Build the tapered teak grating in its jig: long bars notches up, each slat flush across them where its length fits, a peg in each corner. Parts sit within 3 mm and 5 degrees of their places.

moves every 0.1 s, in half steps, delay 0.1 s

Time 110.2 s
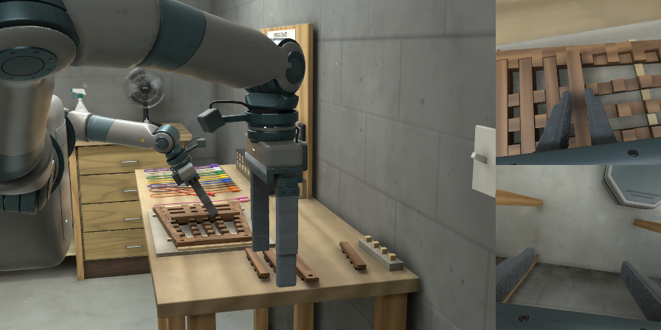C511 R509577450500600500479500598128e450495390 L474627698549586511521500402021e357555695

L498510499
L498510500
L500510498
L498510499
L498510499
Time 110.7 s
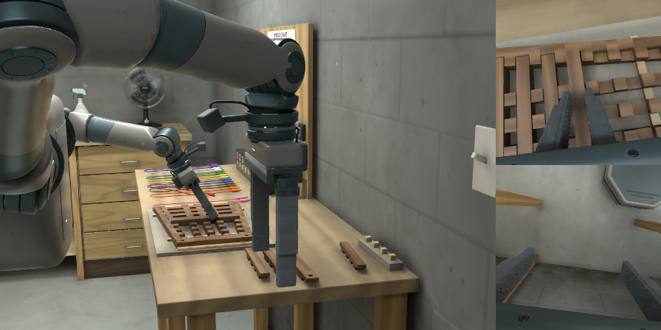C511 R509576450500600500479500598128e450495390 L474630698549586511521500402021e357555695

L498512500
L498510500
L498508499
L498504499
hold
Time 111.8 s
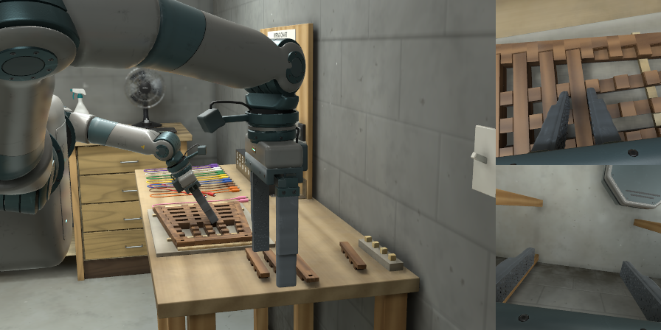C511 R510577450500600500479500598128e450495390 L474632698549586511521500402027e358555696

L499490496
L499474496
L505456486500502500507
L522448455500512500500
L540448420500524500500
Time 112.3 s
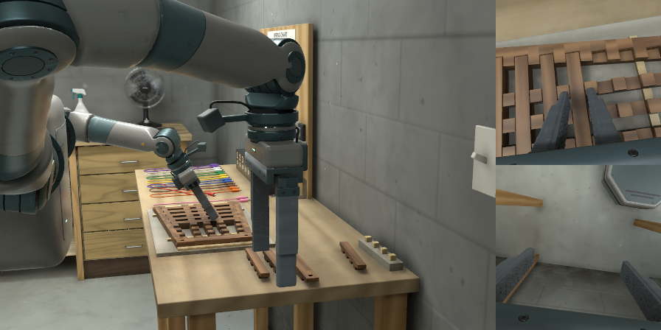C511 R509576450500600500479500598128e450495390 L474627697549586510520500402034e358555696

L558462387502538500500
L568478368500550500500
L573490356500560500500
Re502498501 L572496352500566500500e614460513
L570496351500570500500e626456508
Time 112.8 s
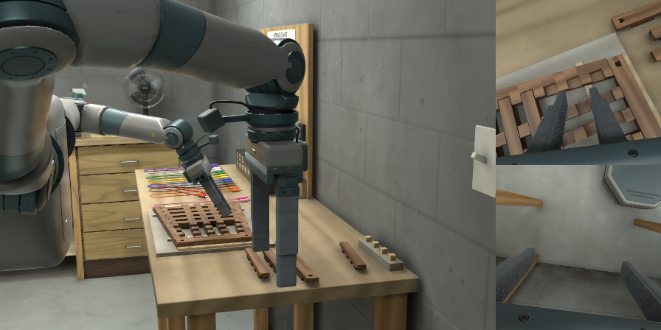C511 R510577450500600500479500598128e450495391 L488622672550587495488501401034e376549699

L569496353500572500500e632452502
L567496354498572500500e644456491
L567498354498570500500e648462484
L567498354498570499500e654470472
L567498354498568499500e657474461
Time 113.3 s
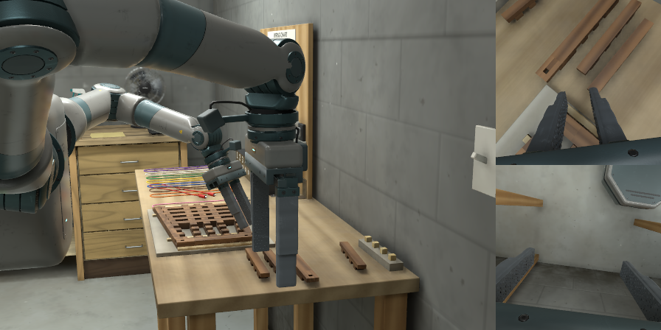C511 R510577450500600500479500598128e450494390 L503621641539587470439501421034e407539697

L565502356500566498500
R498498499 L563506363500562498500
L550516385500562500500
L534528411498558500500
L518528446498548500500
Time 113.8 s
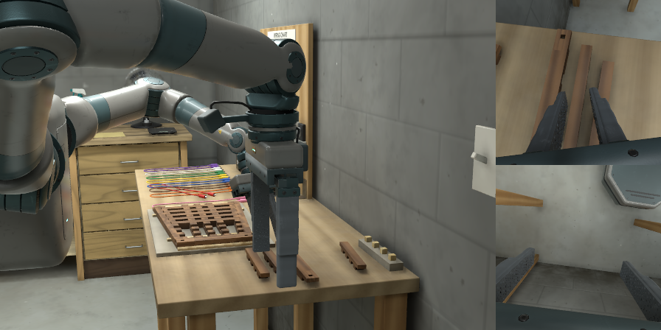C511 R510577450500600500479500598128e450495390 L517624612521587455409500458034e437540687

L506524474498534499500
L500512492500520498500
L498506499
hold
hold
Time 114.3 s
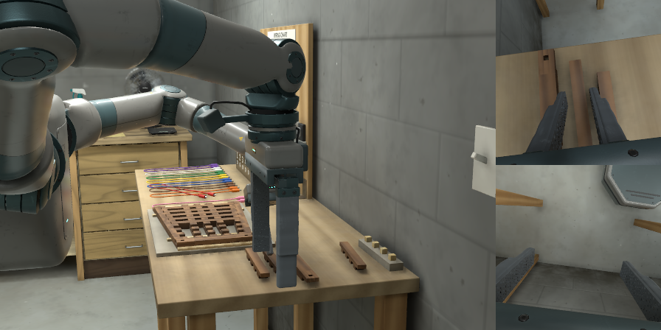C511 R509577450500600500479500598128e450495390 L519628607511587451403500478034e443543684

hold
L498510500
L497522503
L497528503
L497528503e507510496
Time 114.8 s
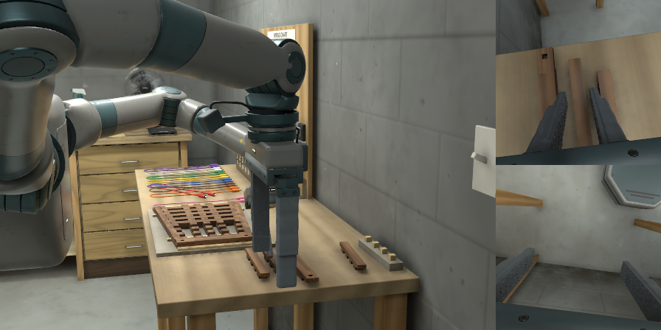C511 R510577450500600500479500598128e450495390 L519631607511587451403500478034e443545684

L498524500
L498520500
L498514499
L498506500500500500466
hold
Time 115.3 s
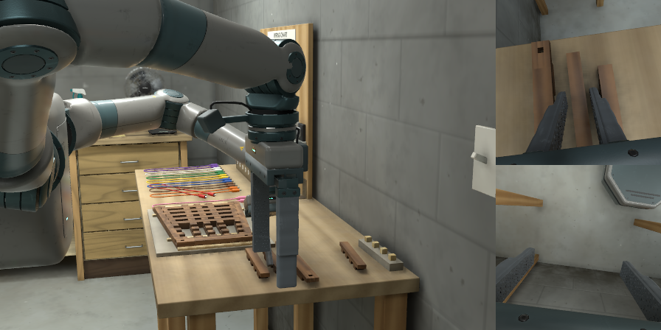C511 R510577450500600500479500598128e450494390 L519635607511587451403500478021e444546683

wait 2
L498496500
L498478500
L497454503
L484428520500496500500
L470416545500492500500
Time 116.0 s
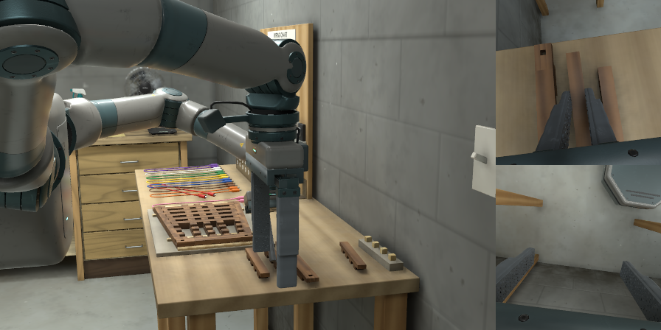C511 R510577450500600500479500598128e450494390 L518629608511587452403500477021e442543684

L456428579500472500500
L444452605500452500500e376478556
L434476624500436500500e352488558
L431490630500430500500e342504552
L430496633500428500500e341516542
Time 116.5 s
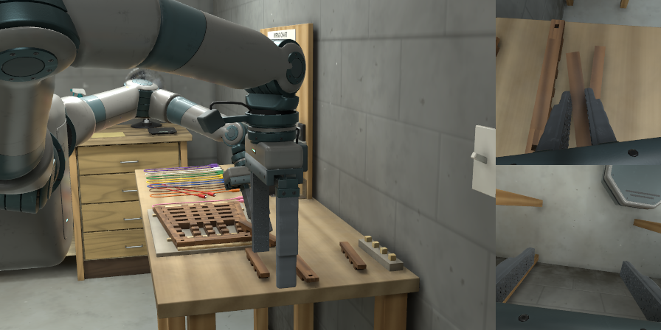C511 R509577450500600500479500598128e450495390 L507619630528587458416501445021e414539696

L430498633500428500500e343526531
L430500633500426500500e346532520
L429498635500426500500e355536507
L427500636500428500500
L425500636500430502500
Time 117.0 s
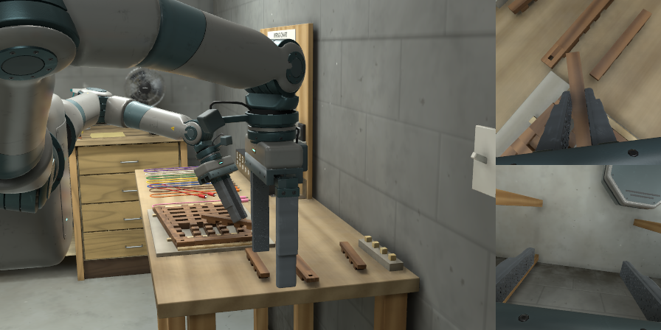C511 R509577450500600500479500598128e450495390 L491619659546586478457500410021e381546700

L424506634500430502500
L427512629500432502500
L440522608502434500500
L456526581502440500500
L475526548502452500500e486510495
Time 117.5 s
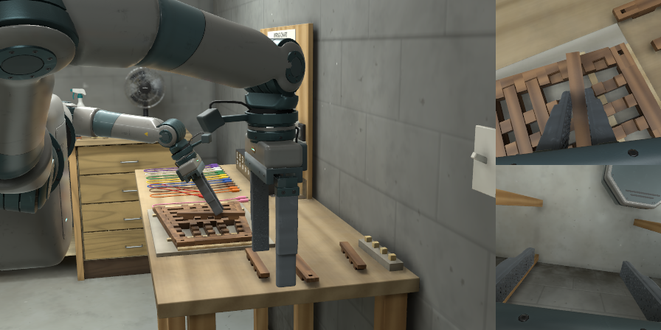C511 R509576450500600500479500598128e450495390 L477623684550586503505500400021e360553696

L487522524500466500500e502506500
L496512509500480500500e504506501
Le504504501
L498498499
hold
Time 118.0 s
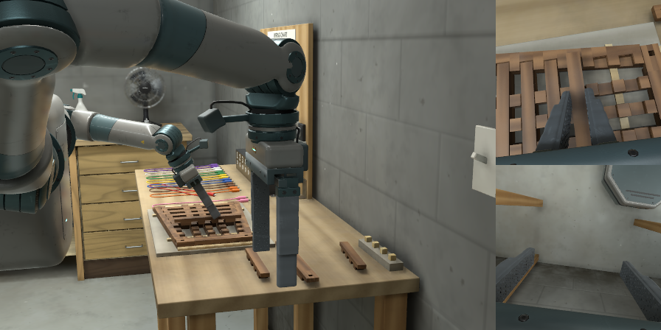C511 R510576450500600500479500598128e450494390 L476626688549586511521500402021e360555696

hold
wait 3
L499498496
hold
hold
hold
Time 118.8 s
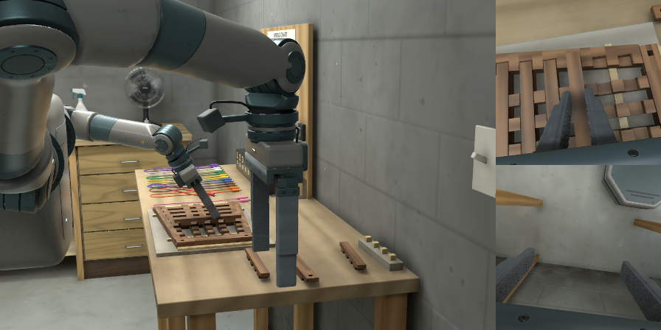C511 R510577450500600500479500598128e450494390 L476626687549586511521500402021e360555696

hold
L498500499
L498504499
L498508499502498501500
L498510500
L498510500
L498512499500500500500
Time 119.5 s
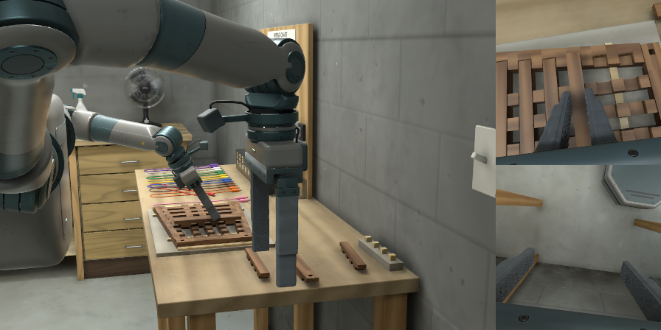C511 R510577450500600500479500598128e450494390 L476627687549587512522501402021e361554697

L498510499
L498510499
L498510499
L498510499
L498510499
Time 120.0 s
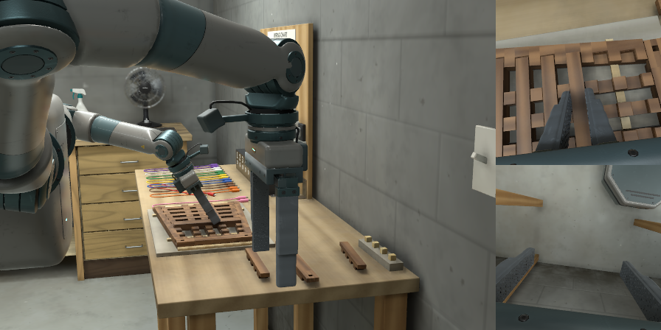C511 R510577450500600500479500598128e450494390 L476630687549587512522501402021e362554697

L498510500
L498508500
hold
L498502499
hold
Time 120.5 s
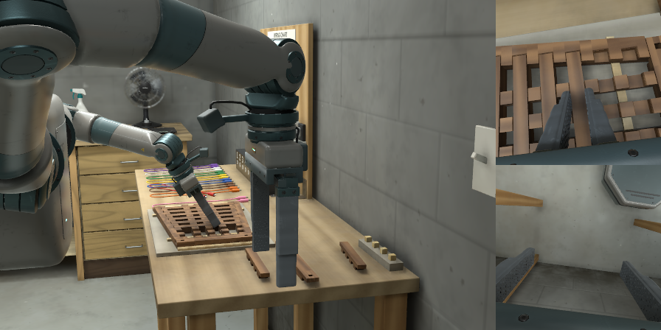C511 R509577450500600500479500598128e450494390 L476632687549586512522501402021e362554697

hold
L498500499500500500510
L498498499500500500506
hold
L500494500
hold
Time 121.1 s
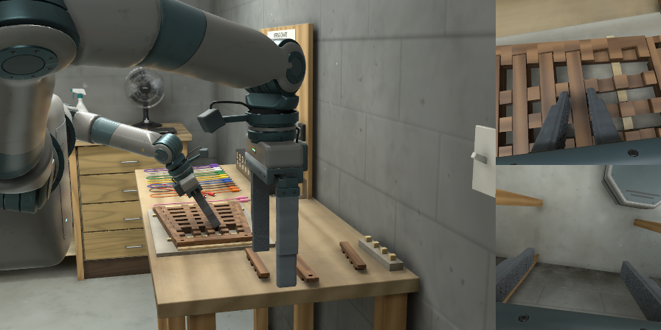C511 R510577450500600500479500598128e450494390 L476632687549586512522501402027e362554697

L500492498
L499476496
L501458489500502500507
L514448464500510500500
L528450431500520500500
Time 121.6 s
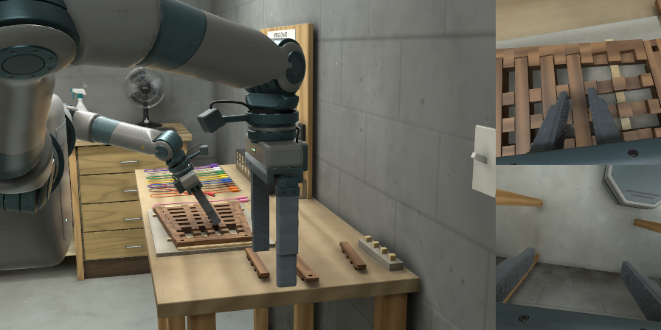C511 R510577450500600500479500598128e450494390 L476628686549586511521501402034e362554697

L545462398500538500500
L552476378500554500500
L554486369500566500500
L552494370500570500500
L549496372500572500500
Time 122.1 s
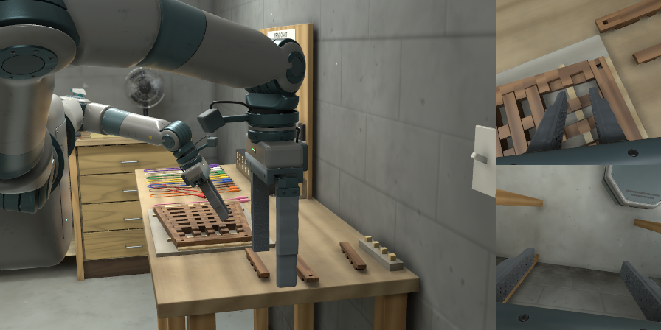C511 R510577450500600500479500598128e450494390 L486622664550587495487501401034e377548699

L547496375498572500500
L545496375498572500500
L545498375498572499500e623468488
L546500371498570499500e631470482
L548500369498570499500e643470471
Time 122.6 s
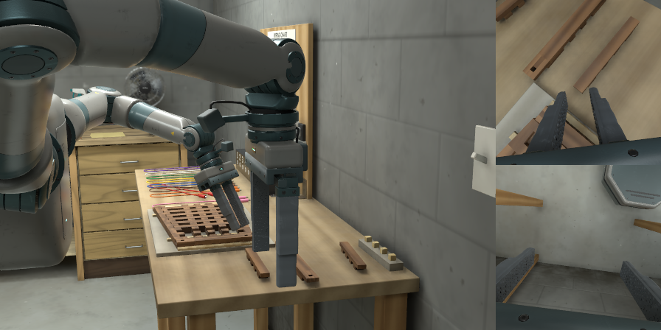C511 R510577450500600500479500598128e450495390 L497622637539587470438501421034e402541698

L543508374500570500500
L538514388500570500500
L526522413500566500500
L514526441498558499500
L504524468498546499500
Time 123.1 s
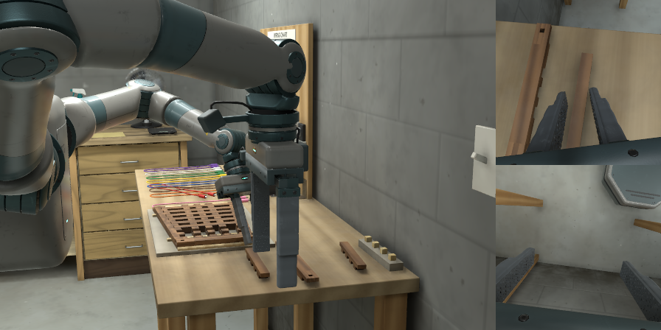C511 R510577450500600500479500598128e450495390 L506625613519587455408500462034e429541691

L498518484498532499500
L497510495500518500500
L498502499500508500500
hold
hold
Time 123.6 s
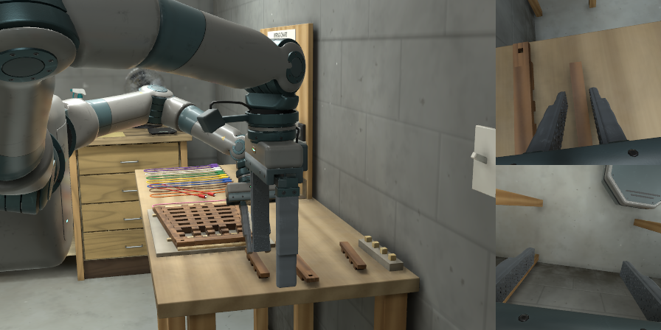C511 R510577450500600500479500598128e450495390 L506628610510587451402500480034e433543689

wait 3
L497500503
hold
L497500503
hold
hold
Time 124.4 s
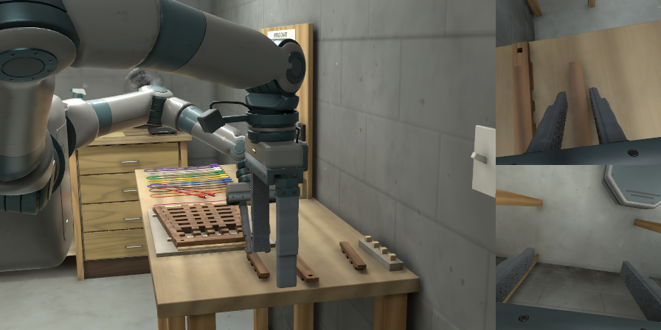C511 R510577450500600500479500598128e450495390 L506628611510587451402500480034e432543689

hold
L498510500
L498520500
L498526500
L498526500e509508496
L498524500
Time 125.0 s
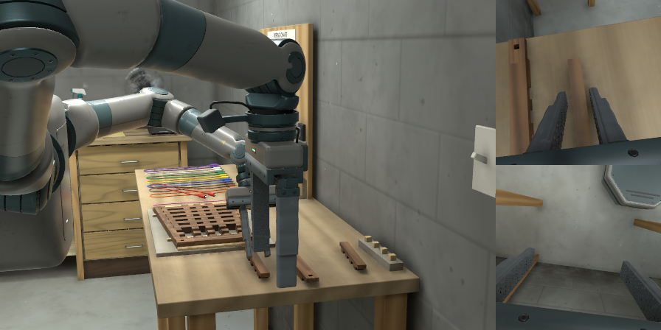C511 R510577450500600500479500598128e450495390 L506632611510587451402500480034e433545689

L498520499
L498512499
L498506499500500498466
L498500500
L498498500
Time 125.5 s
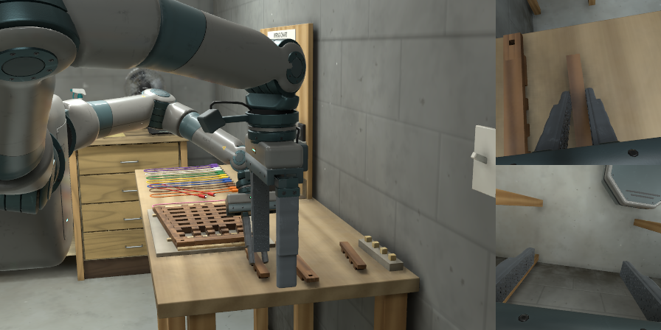C511 R510577450500600500479500598128e450495390 L506635611510587451402500480021e433546689

hold
L498496500
L498478500
L497454503
L488430519500498500500
L478418543500492500500
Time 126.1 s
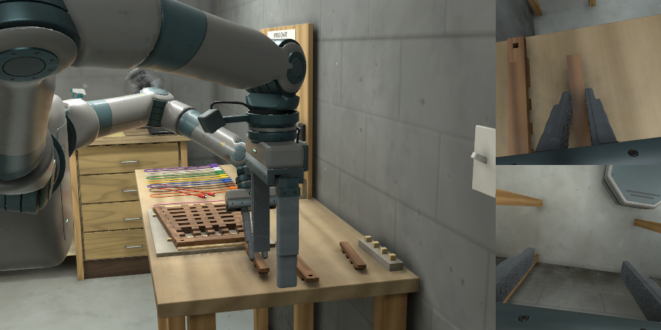C511 R510577450500600500479500598128e450495390 L506629612511587451402500480021e431544690

L469430567500472500500e417468531
L462452586500450500500e393480535
L457476601500434502500
L453488611500428500500
L452494613500428500500
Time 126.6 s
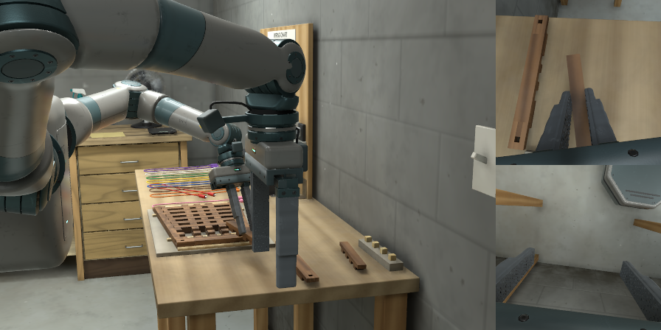C511 R509577450500600500479500598128e450495390 L498619630527587458415500447021e407541697

L453498611500426500500
L455498608500426500500
L455498608500426500500
L449500618500426500500
L445504625500428500500
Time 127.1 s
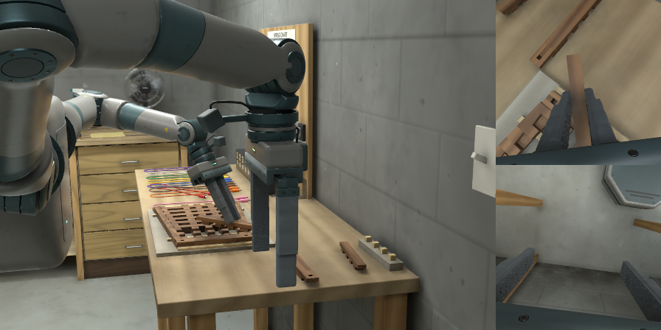C511 R510577450500600500479500598128e450495390 L488619654545586478456500410021e379548699

L447512618500428500500
L453518602500428502500
L465522577502430501500
L476524553502438501500
L487522530502452500500
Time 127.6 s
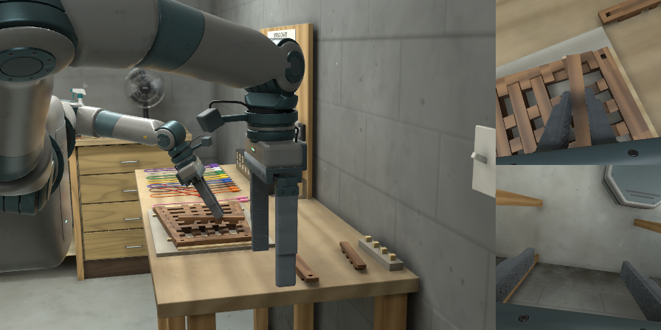C511 R509576450500600500479500598128e450495391 L479623675550587503506500400021e365552697

L493516514500466500500
L495508505500480500500
hold
hold
hold
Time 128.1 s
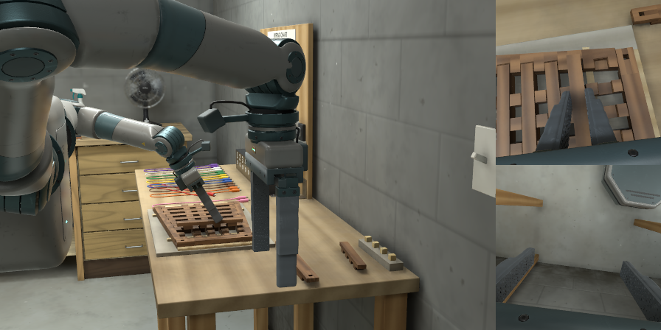C511 R510577450500600500479500598128e450495391 L478626677549587511522500402021e366552698

hold
hold
hold
L500498498
L499498496
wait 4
L498502500
L498506500500500498500
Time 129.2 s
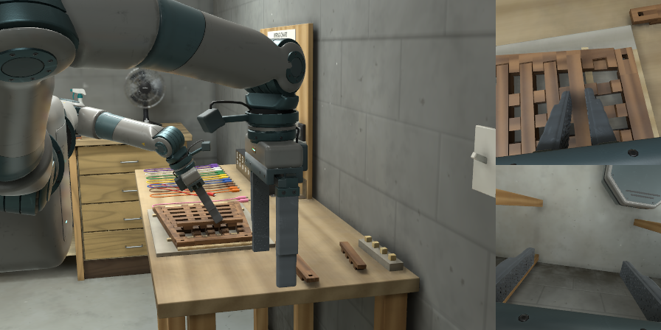C511 R510577450500600500479500598128e450495391 L478626676549587511521500402021e367552698

L498510499
L498512499
L498512499
L498512500
L498510499
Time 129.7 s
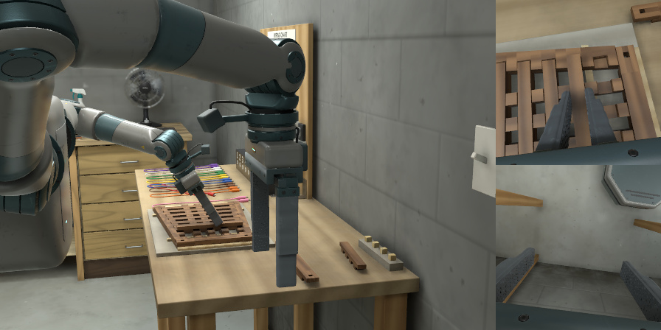C511 R510577450500600500479500598128e450495391 L478628676549586511522500402021e367552698

L498510499
L498510499
L498510500
L500512500
L500510500
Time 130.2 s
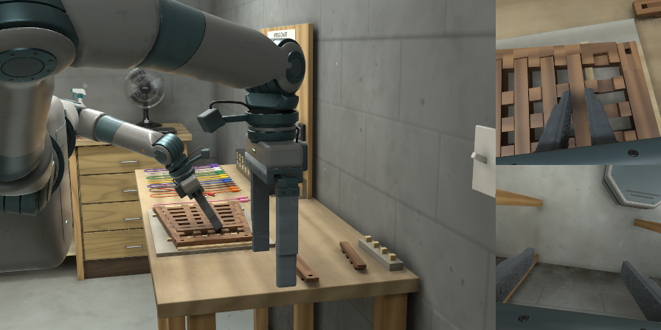C511 R510577450500600500479500598128e450495391 L478631677549586511521500402021e367552698

L498506499
L498502499
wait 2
L498500499500500500510
L498498499500500500506
hold
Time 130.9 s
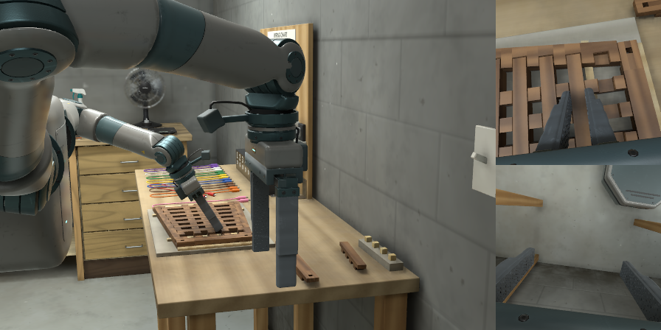C511 R510577450500600500479500598128e450495391 L478632676549586511521500402028e368552698

hold
L498494500
L500492500
L501476498
L506460492500498500515
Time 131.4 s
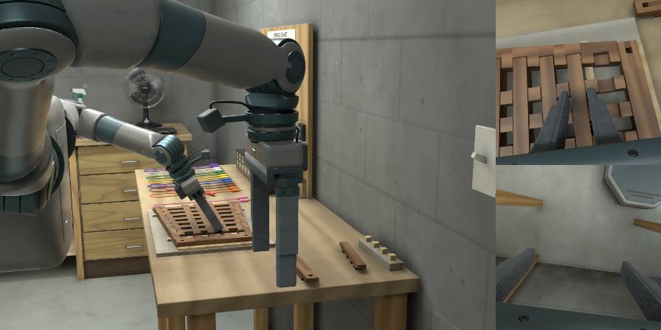C511 R510577450500600500479500598128e450495391 L478631677549586511521500402027e368552698

L522448474500490500500
L544450454500480500500e589470511
L566462434502464500500e648458508
L582476424502448500500e695450503
L585488419500436500500e725454483
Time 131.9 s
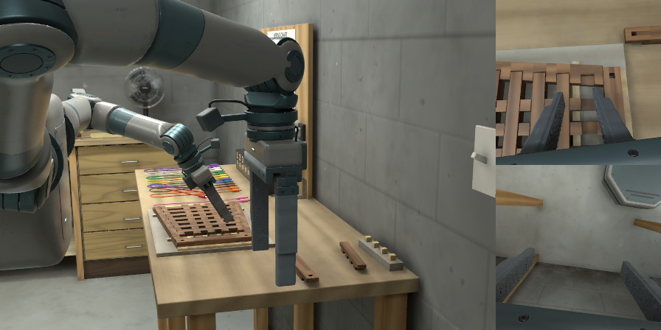C511 R509577450500600500479500598128e450494391 L489622667546586520539500408042e388546700

L585492419500432500500
L579496419500430500500
L575496420500428498500
L573496420500428498500e698486408
L575498420500428498500e687480390
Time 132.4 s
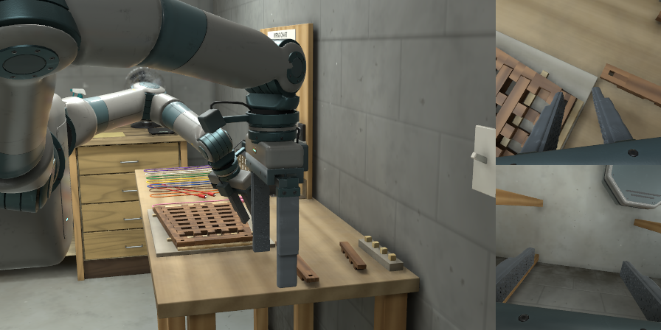C511 R510577450500600500479500598128e450494390 L506622650530586540580500440042e435541688

L580498416500430500500e674486378
L583500411500432500500e654500375
L577508411500432500500e635516374
L567516420500432498500
L547522439500434498500
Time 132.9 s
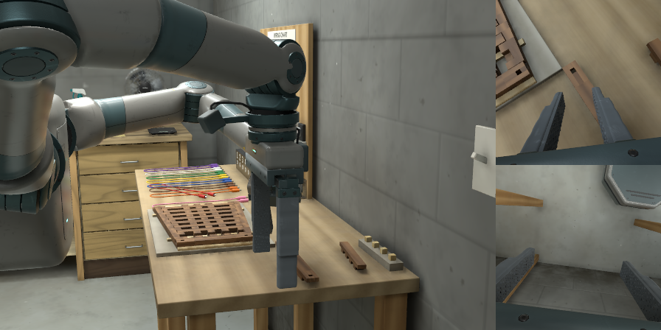C511 R510577449500600500479500598128e450495390 L524623632506586550599500488042e468541662

L531524459500442498500
L513524478500454498500
L504518491500468498500
L498510499500482500500
L498504500
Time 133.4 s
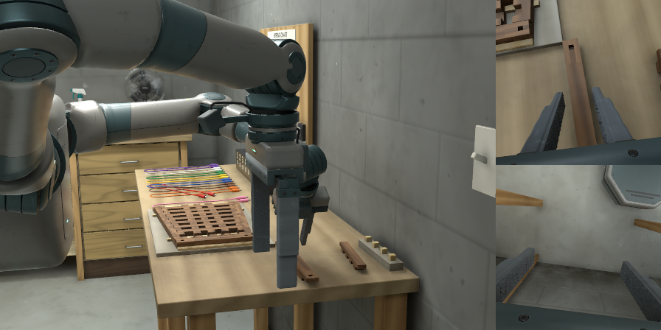C511 R510577449500600500479500598128e450495390 L528627626490586549598500521042e476546651

hold
hold
L496500501500500498500
hold
hold
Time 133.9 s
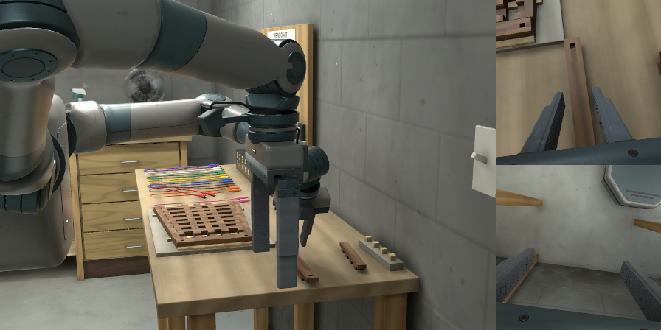C511 R510577449500600500479500598128e450495390 L528628626490586549598500522042e477547651

hold
hold
L499498502
L499498504
hold
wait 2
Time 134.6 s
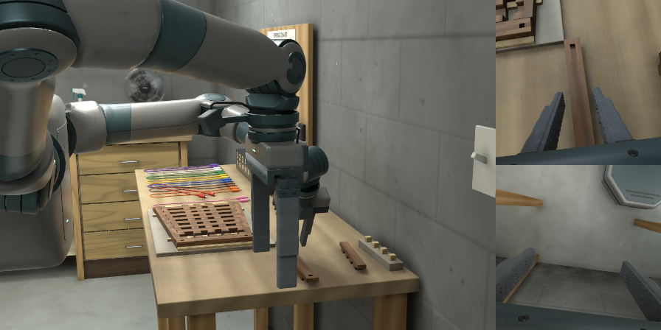C511 R510577449500600500479500598128e450495390 L528628627490586549598499522042e476547651

L496510501
L496520501
L496528501
L498526500
L498522500
L498520500
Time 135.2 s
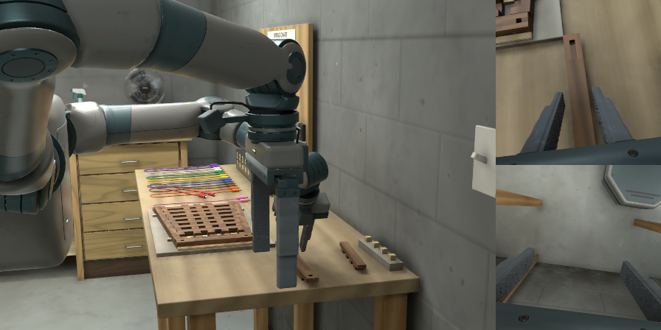C511 R510577449500600500479500598128e450495390 L528632626490586549598500522042e477550651

hold
L499506502500500500460
L499500502500500500460
L498500500500500500471
hold
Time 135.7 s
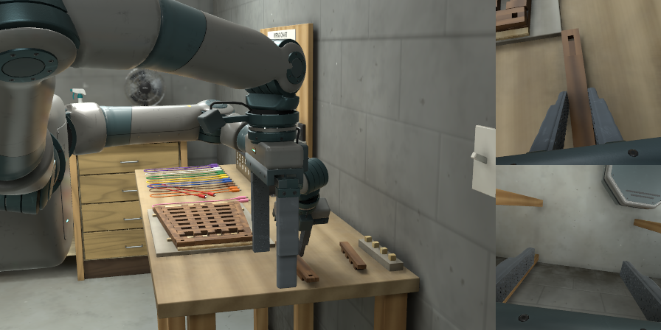C511 R510577449500600500479500598128e450495390 L528635626490586549598500522029e477551650

L498496500
L498478500
L495456505
L485430524
L471418548500504500500
L455428583500518500500e441448577
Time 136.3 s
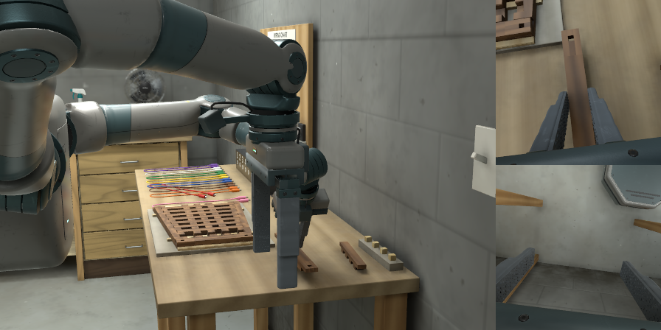C511 R510577449500600500479500598128e450495390 L526625629490586549598499521029e474545655

L443452611500530500500e415456599
L435476628500540502500
L432490632499542502500
L430496633500544502500
L430498633500544500500
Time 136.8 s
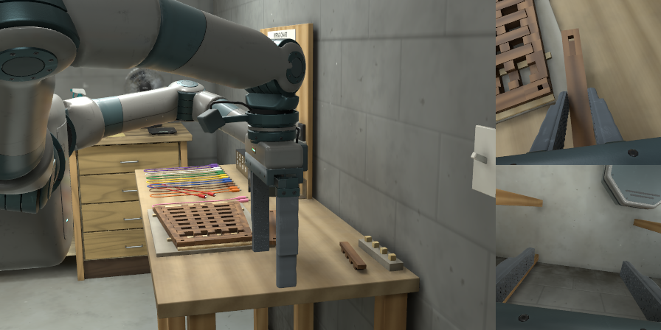C511 R510577450500600500479500598128e450495390 L513619655503587550600500494029e451539678

L432496632500546500500e344500594
L432498632500546500500e334502585
L431498630500546500500e330512571
L431498628500546500500e327518558
L431498628502546500500e320526547
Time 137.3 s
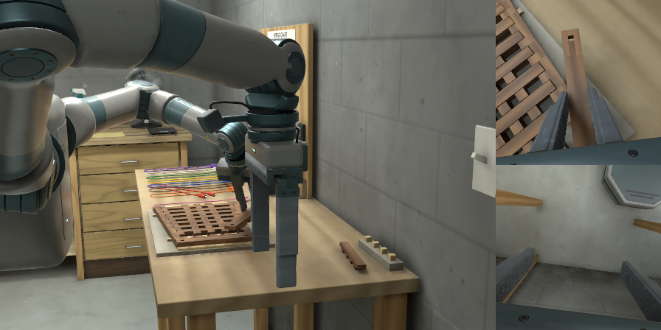C511 R510576450500600500479500598128e450495390 L499619684520587546592500460029e415540696

L431498628502546500500
L431496628502546500500
L431498628502546500500
L431498628502546500500
L430496627500546500500e370534489
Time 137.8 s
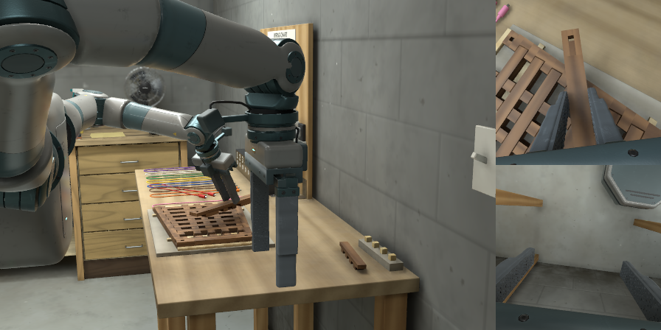C511 R509577450500600500479500598128e450494390 L484619711534587536573500431029e378547699

L430496627500546500500e388532482
L430496627502546500500e413530482
L430498627502544500500e435522485
L432504624502542500500e456516488
L437514612501542498500
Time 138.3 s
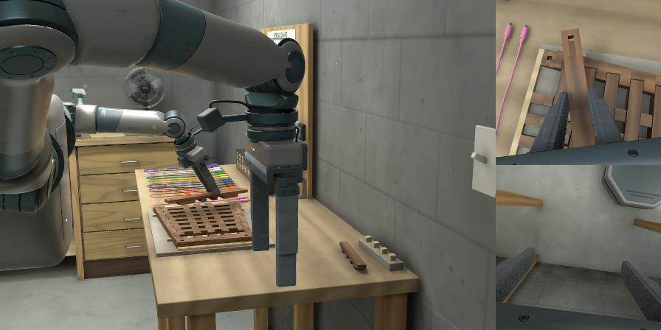C511 R509576450500600500479500598128e450495390 L469620739544587523546500411029e359553696

L445522594504542499500
L462528561504538499500
L479526532502530500500
L492516510502518500500
hold
